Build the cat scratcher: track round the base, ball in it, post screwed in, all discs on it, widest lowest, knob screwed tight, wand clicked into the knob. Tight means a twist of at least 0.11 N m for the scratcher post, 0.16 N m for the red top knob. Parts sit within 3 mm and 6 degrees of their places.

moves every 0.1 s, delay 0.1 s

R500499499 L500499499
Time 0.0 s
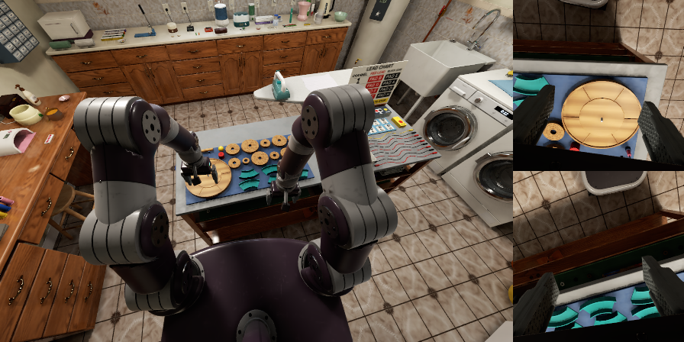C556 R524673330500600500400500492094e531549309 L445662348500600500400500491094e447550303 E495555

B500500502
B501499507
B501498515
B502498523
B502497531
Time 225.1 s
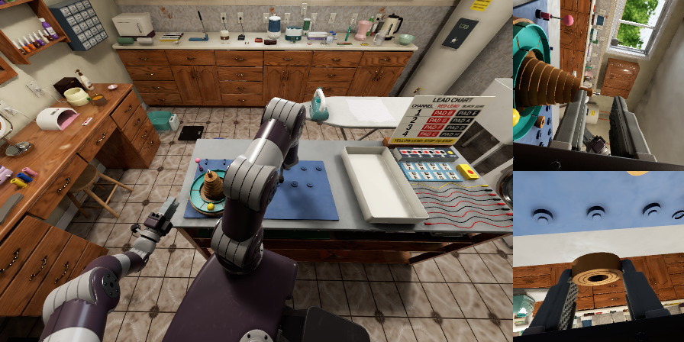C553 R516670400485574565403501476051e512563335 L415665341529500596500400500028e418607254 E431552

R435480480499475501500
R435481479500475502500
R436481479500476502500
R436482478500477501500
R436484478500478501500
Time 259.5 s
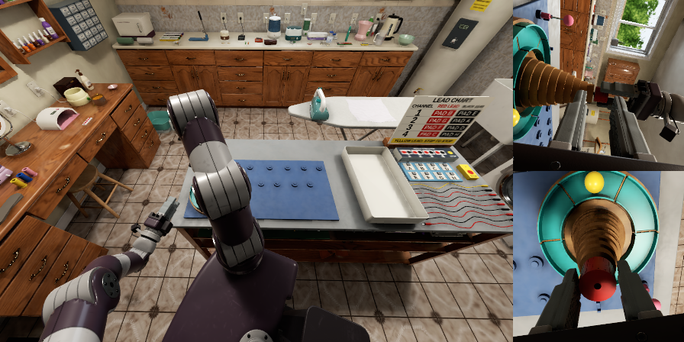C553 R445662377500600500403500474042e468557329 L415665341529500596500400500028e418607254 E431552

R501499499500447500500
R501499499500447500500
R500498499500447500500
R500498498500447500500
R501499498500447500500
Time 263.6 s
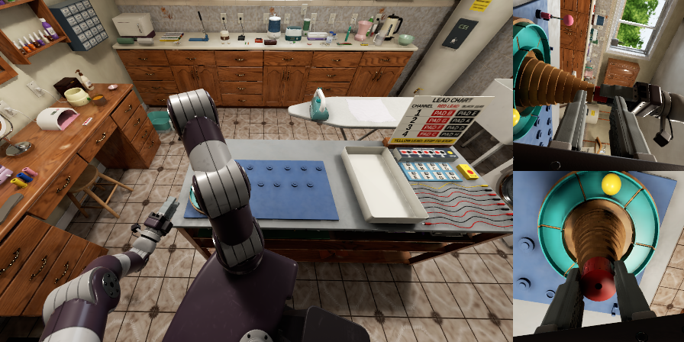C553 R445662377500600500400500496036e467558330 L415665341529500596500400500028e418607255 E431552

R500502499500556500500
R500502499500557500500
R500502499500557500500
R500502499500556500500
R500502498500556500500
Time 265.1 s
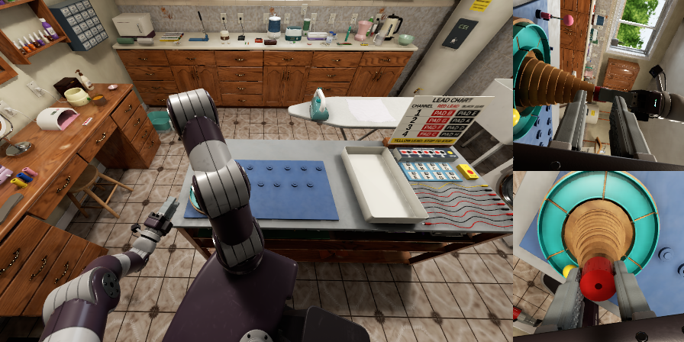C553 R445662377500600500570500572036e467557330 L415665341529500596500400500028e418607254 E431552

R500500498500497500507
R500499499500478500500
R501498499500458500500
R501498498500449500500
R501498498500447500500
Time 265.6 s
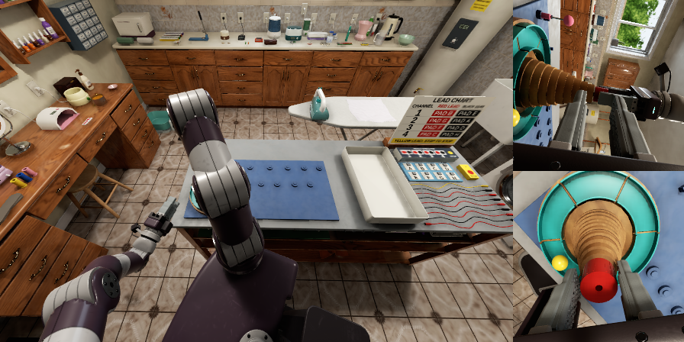C553 R445662376500600500525500597043e467557330 L415665341529500596500400500028e418607254 E431552

R501499499500447500500
R501499499500447500500
R500499499500447500500
R500499499500447500500
R501499498500447500500
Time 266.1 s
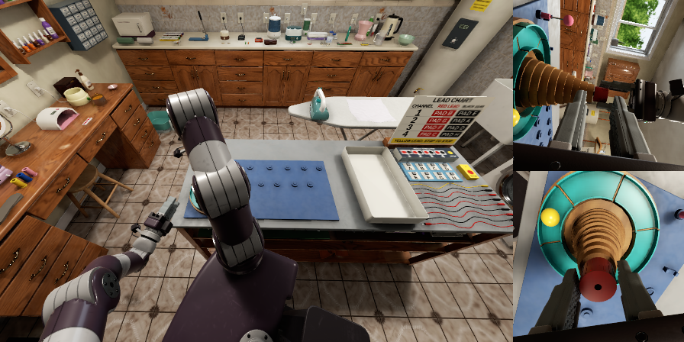C553 R445662377500600500432500573043e467557330 L415665341529500596500400500028e418607254 E431552

R501499498499448500500
R501499499499447500500
R500499499500447500500
R500499499500447500500
R501499498500447500500
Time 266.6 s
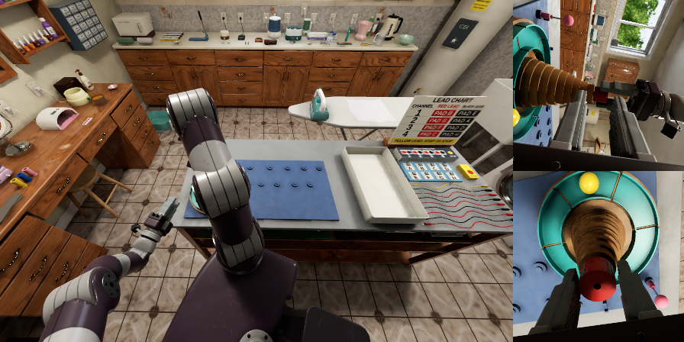C553 R445662377500600500401500483043e467557330 L415665341529500596500400500028e418607254 E431552

R501499498500447500500
R501499499500447500500
R501499499500447500500
R500499499500448500500
R500498498500447500500
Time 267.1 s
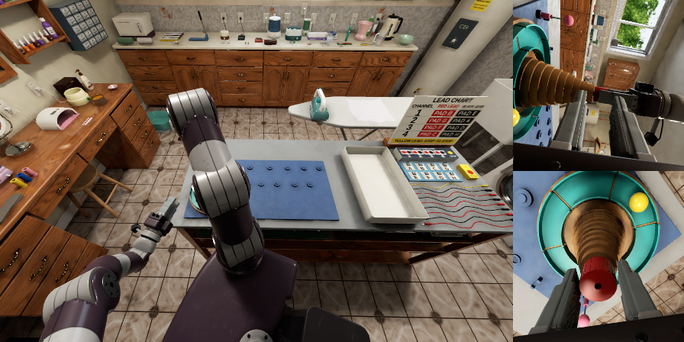C553 R445662377500600500460500408043e467557330 L415665341529500596500400500028e418607254 E431552

R501498498500447500500
R501499499500447500500
R501499499500447500500
R500499499500447500500
R500499499500448500500
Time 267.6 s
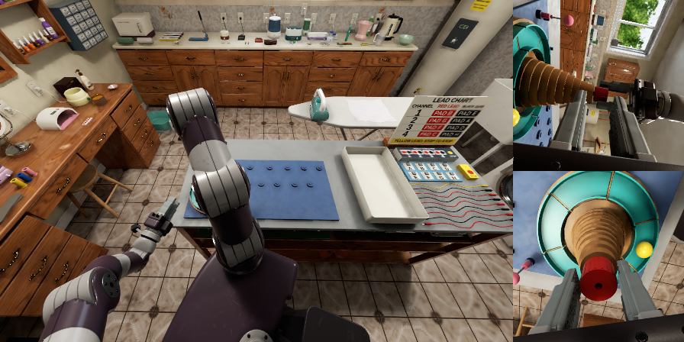C553 R445662377500600500555500417043e467557330 L415665341529500596500400500028e418607254 E431552

R501499498500447500500
R501498498500447501500
R501498499500447501500
R501499499501451500500
R500499499501469500500
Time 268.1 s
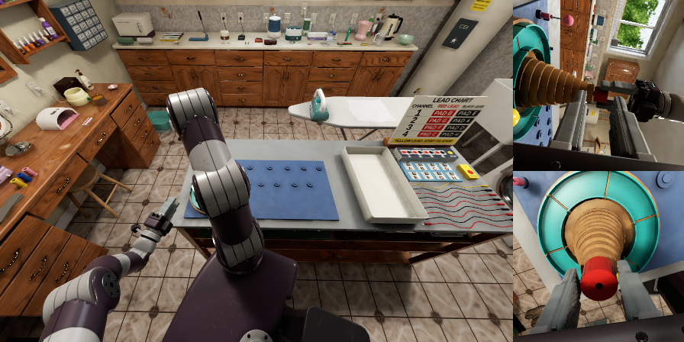C553 R445662377500600500600500499043e467557330 L415665341529500596500400500028e418607254 E431552

hold
hold
R501499498500500500496
hold
R501499499500500500496
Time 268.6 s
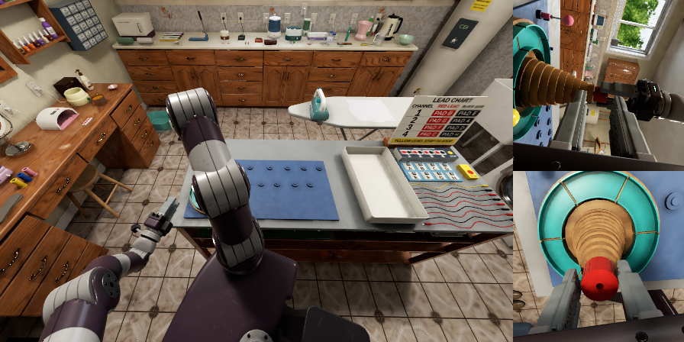C553 R445662376500600500600500509039e467557330 L415665341529500596500400500028e418607254 E431552

R501499499500501500496
hold
R500499498500500500496
hold
R500499499500500500496
R500499499500501500500
R500500498500508500500
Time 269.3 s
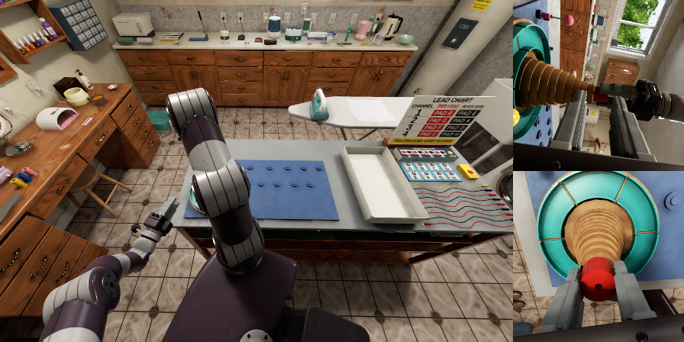C553 R445662377500600500600500508036e467557330 L415665341529500596500400500028e418607254 E431552

R500501498500518500505
R500502499500534500500
R500502499500548500500
R500502498500555500500
R500502498500556500500
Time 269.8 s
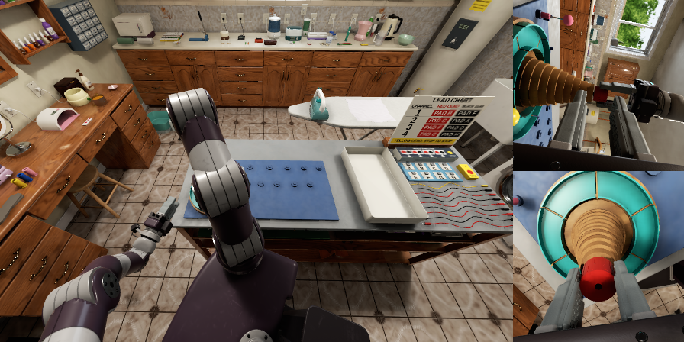C553 R445662377500600500583500444036e467557330 L415665341529500596500400500028e418607254 E431552

R500502499500556500500
R500502499500556500500
R500502498500557500500
R500502498500557500500
R500502499500556500500
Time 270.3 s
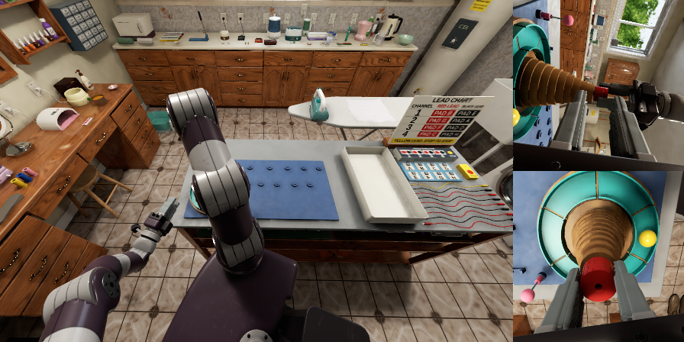C553 R445662377500600500493500400036e467557330 L415665341529500596500400500028e418607254 E431552

R500502499500556500500
R500502499500556500500
R500502499500557500500
R500502499500557500500
R500502499500556500500
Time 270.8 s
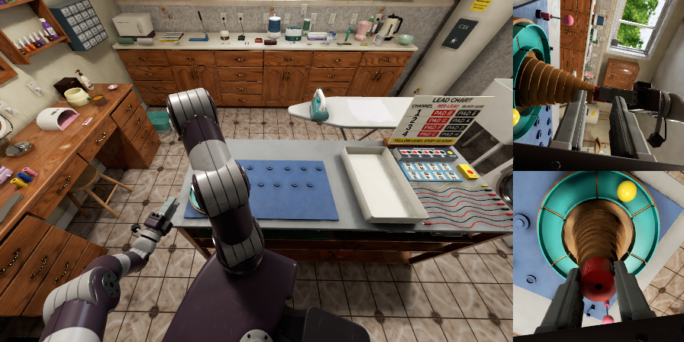C553 R445662377500600500410500456036e467557331 L415665341529500596500400500028e418607255 E431552

R500502499500556500500
R500502499500557500500
R500502499500557500500
R500502498500556500500
R500502498500556500500
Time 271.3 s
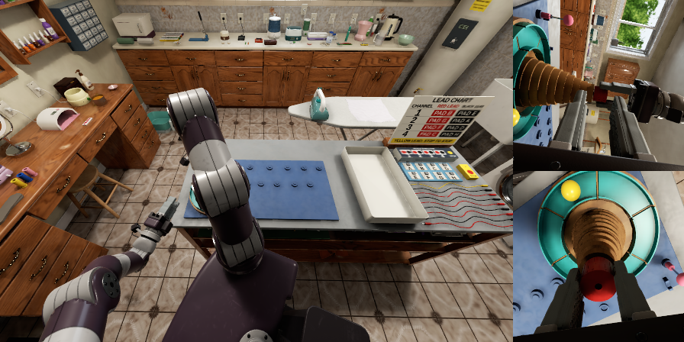C553 R445662377500600500417500556036e467557331 L415665341529500596500400500028e418607255 E431552

R500502499500557500500
R500502499500557500500
R500502498500556500500
R500502498500556500500
R500502499500556500500
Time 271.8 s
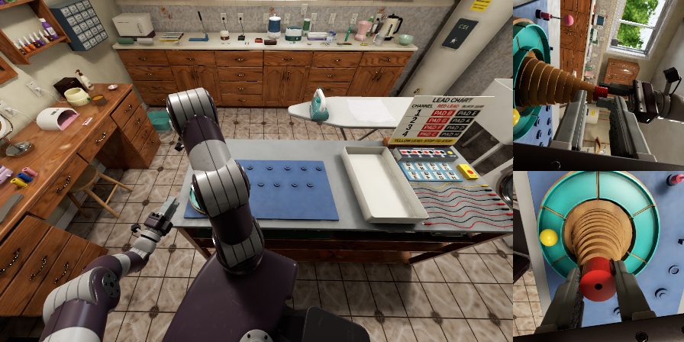C553 R445662377500600500506500600036e467557330 L415665341529500596500400500028e418607254 E431552

R500502498500557500500
R500502498500553500500
R500502498500533500500
R500502498500512500500
hold
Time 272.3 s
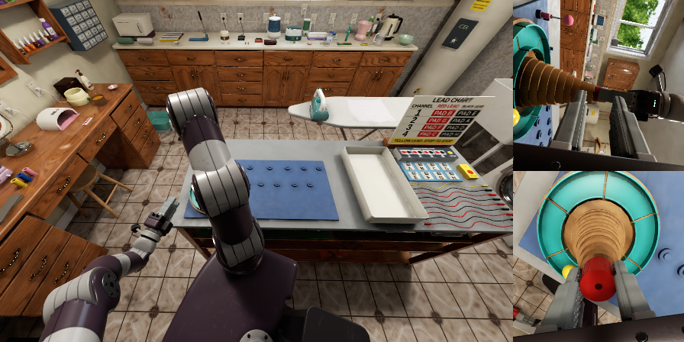C553 R445662377500600500570500571036e467557330 L415665341529500596500400500028e418607254 E431552

hold
R500500498500500500510
R500499498500497500507
R500499498500478500500
R500499498500457500500
R500499498500447500500
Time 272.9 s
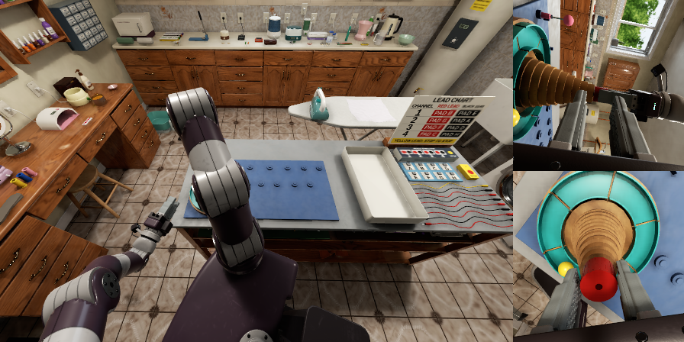C553 R445662376500600500544500590043e467557330 L415665341529500596500400500028e418607254 E431552

R501499499500445500500
R501499499500445500500
R501499499500445500500
R501499499499445500500
R501498499499446500500
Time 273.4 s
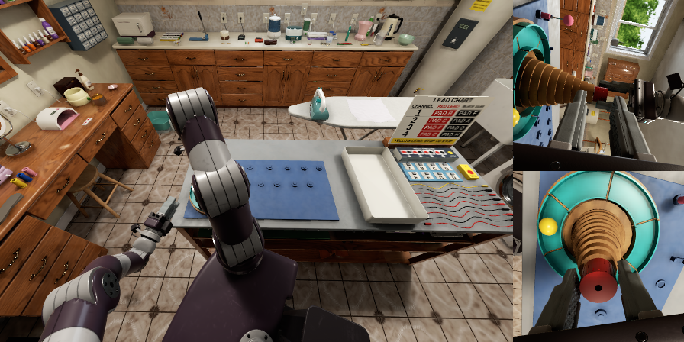C553 R445662377500600500445500584043e467557330 L415665341529500596500400500028e418607254 E431552

R501499498500446500500
R501499498500446500500
R500499499500445500500
R500499499500445500500
R501499499500445500500
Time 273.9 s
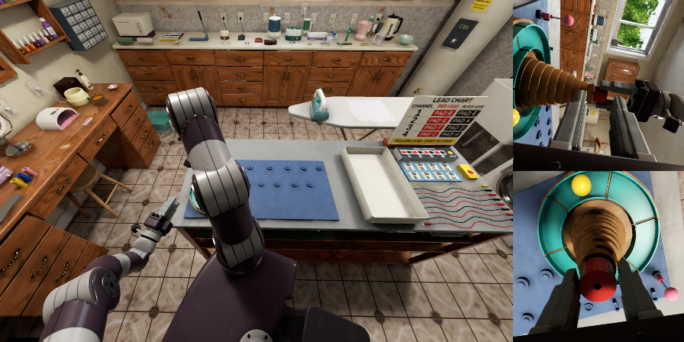C553 R445662377500600500400500497043e467557330 L415665341529500596500400500028e418607254 E431552

R501499498500445500500
R501499498500446500500
R500499499500446500500
R500498499500445500500
R501499499500445500500
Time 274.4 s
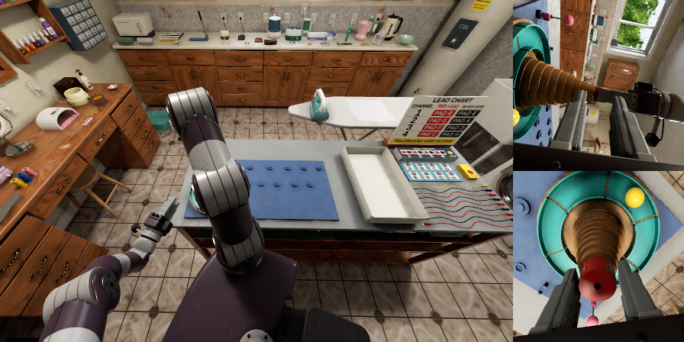C553 R445662377500600500451500413043e467557330 L415665341529500596500400500028e418607254 E431552

R501499498500446500500
R501499498500446500500
R501499499500445500500
R500499499500449500500
R500498499500468500500
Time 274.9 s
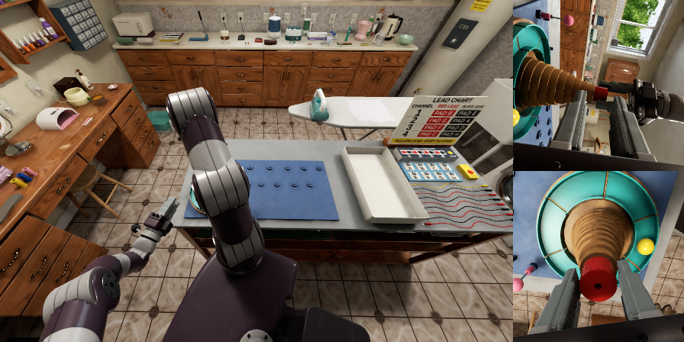C553 R445662377500600500547500412043e467557330 L415665341529500596500400500028e418607254 E431552

hold
Re503504496
R501499498501500500496
hold
R501499499500500500496
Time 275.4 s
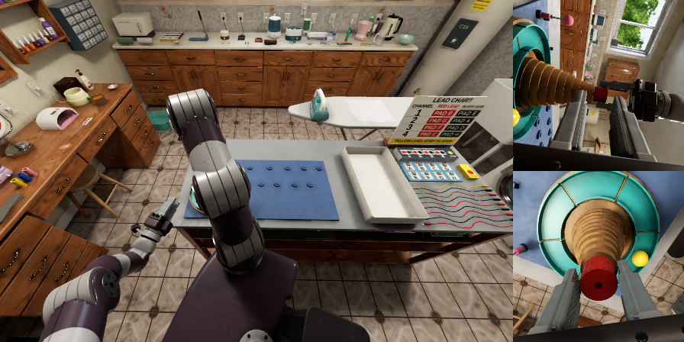C553 R445662376500600500556500417039e467557330 L415665341529500596500400500028e418607254 E431552

R500499499500501500496
hold
R501499499500500500496
hold
R500499499500500500496
R500499499500501500505
R501500499500508501500
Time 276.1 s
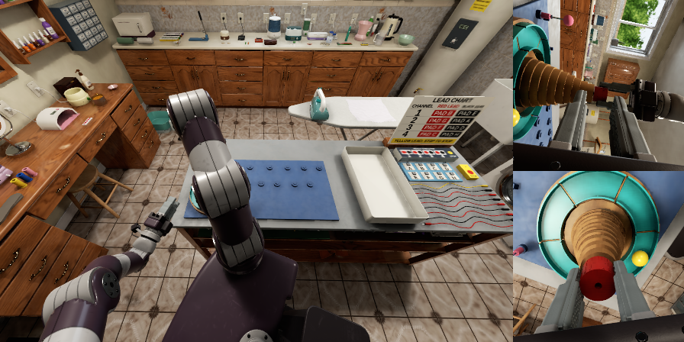C553 R445662377500600500556500417035e467558330 L415665341529500596500400500028e418607254 E431552

R501502499500517501500
R500502499500531500500
R500502499500543500500
R501502499500548500500
R501502498500548500500
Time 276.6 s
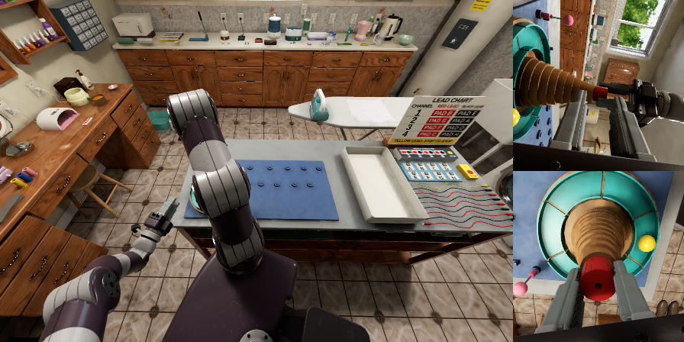C553 R445662377500600500507500400035e467558330 L415665341529500596500400500028e418607255 E431552

R501502498500548500500
R501502498500549500500
R501502498500549500500
R501502498500549500500
R500502498500549500500
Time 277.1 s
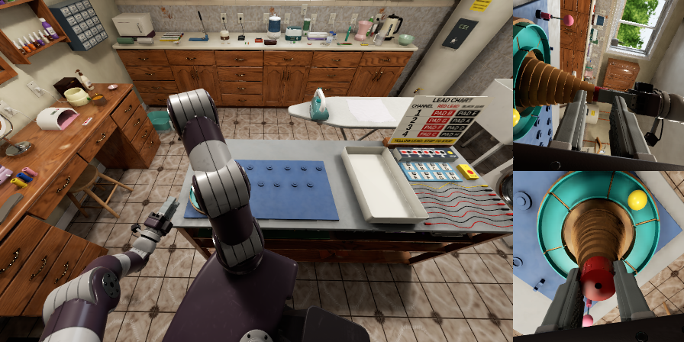C553 R445662377500600500426500433035e467557330 L415665341529500596500400500028e418607254 E431552

R500502498500549500500
R500502498500549500500
R500502498500549500500
R500502498500549500500
R500502498500546500500
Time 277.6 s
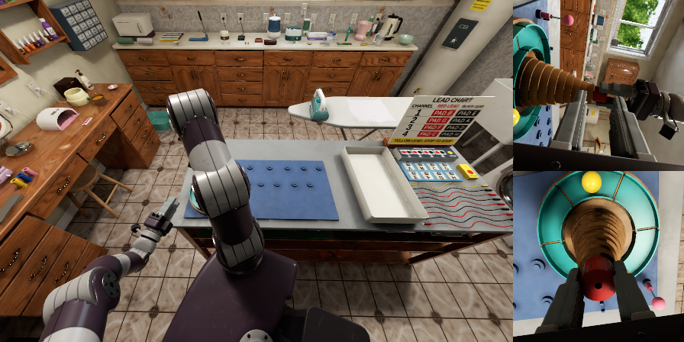C553 R445662377500600500401500517035e467558330 L415665341529500596500400500028e418607254 E431552

R500502498500533500500
R500502498500519500500
R500502498500509500500
hold
hold
